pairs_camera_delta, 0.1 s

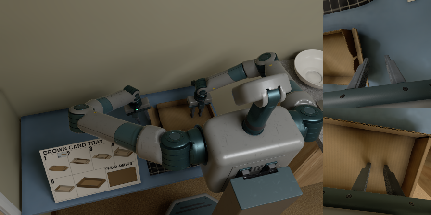R 199 41 1855, -4 57 82, 97 -18 17, 36. L -97 67 1760, 20 51 84, -95 31 4, 43. Base. Camera 1550, 4 -57 -82

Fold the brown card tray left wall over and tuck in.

R: position x=+0 y=+9 z=+11 rotation rx=-0.1 ry=-0.1 rz=+0.1 grip=-1 | L: position x=+11 y=-8 z=-5 rotation rx=-0.8 ry=-1.9 rz=+1.3 grip=+1 | base forward=+0 left=+0 turn_left=+0.0
